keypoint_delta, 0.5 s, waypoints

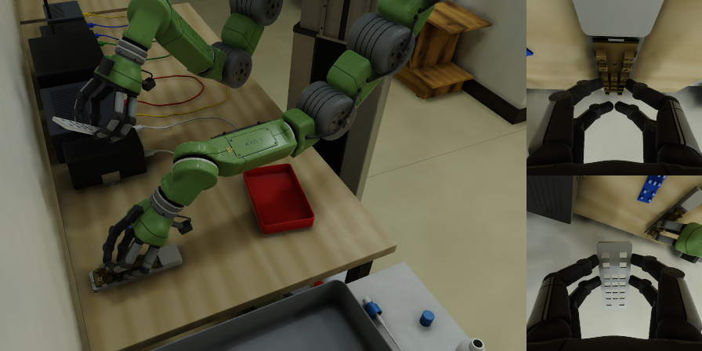R -303 566 760, -41 74 -53, 80 0 -61, 39, tips 18 -26 145, 18 28 146, -18 28 146, -18 -27 145. L -246 737 563, -60 74 -29, 44 0 -90, 28, tips 19 21 146, 18 -23 146, -18 -8 142, -18 9 142. Base. Camera 1555, 3 66 75, 100 -4 0

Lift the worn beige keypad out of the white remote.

R500500500512500491488500509t500536481i500448468m500448469r500550469 L500468500495501514507501487t500489496i500516495m500502500r500498500 B500500500
